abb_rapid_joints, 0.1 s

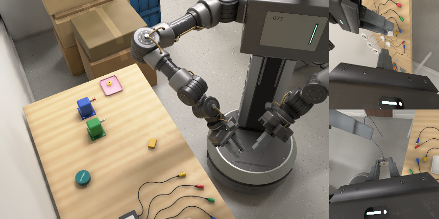R joints 95 46 -108 111 -29 -1 -91, 569 -136 229, 32 66 -68, 90 -44 0, 24. L joints 122 -2 -135 110 -14 -33 -157, 576 -82 287, 61 -54 -58, 6 77 -64, 0. Torso joints 780. Camera 1253 -224 1383, -57 -15 -81, -20 98 -3
T_ROB_R: MoveAbsJ [95.4,46.2,-107.7,111.0,-28.9,-1.1,-91.0], vmax, fine, tool0;
T_ROB_R: g_MoveTo 24.2;
T_ROB_L: MoveAbsJ [121.7,-2.2,-135.4,110.4,-13.6,-33.4,-156.5], vmax, fine, tool0;
T_ROB_L: g_MoveTo 0.0;
Set_torso [780.2];

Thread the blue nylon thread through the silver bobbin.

T_ROB_R: g_MoveTo 16.2;
T_ROB_L: MoveAbsJ [121.6,-2.7,-135.2,110.4,-14.1,-33.7,-156.0], vmax, fine, tool0;
T_ROB_L: g_MoveTo 0.4;
